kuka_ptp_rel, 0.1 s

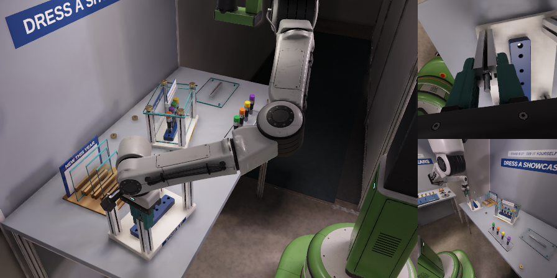R joints -109 69 98 76 -71 -77 127, 546 471 147, 1 0 -100, 99 -14 1, 26. Torso joints 568. Base. Camera 134 971 906, 32 -72 -61, -91 -42 1

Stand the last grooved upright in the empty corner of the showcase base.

GRIP(41.9)
